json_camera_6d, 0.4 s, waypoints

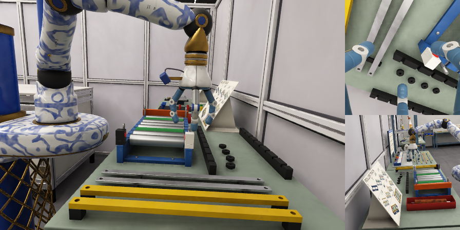R 56 17 570, -3 98 19, 4 -19 98, 89, tips 0 -52 147, 45 26 146, -45 26 147. Base. Camera 286, 4 -98 -19
{"arm": {"position": [0.056, 0.017, 0.570], "rotation": [-0.999, -0.038, 0.032, 0.039, -0.191, 0.981], "gripper": 0.089, "thumb": [0.000, -0.052, 0.147], "index": [0.045, 0.026, 0.146], "middle": [-0.045, 0.026, 0.147]}, "base": [0.000, 0.000, 0.000]}

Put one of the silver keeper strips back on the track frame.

{"arm": {"position": [0.056, 0.017, 0.570], "rotation": [-0.999, -0.038, 0.032, 0.039, -0.191, 0.981], "gripper": 0.088, "thumb": [0.000, -0.052, 0.147], "index": [0.045, 0.026, 0.147], "middle": [-0.046, 0.026, 0.146]}, "base": [-0.015, -0.058, 0.002]}
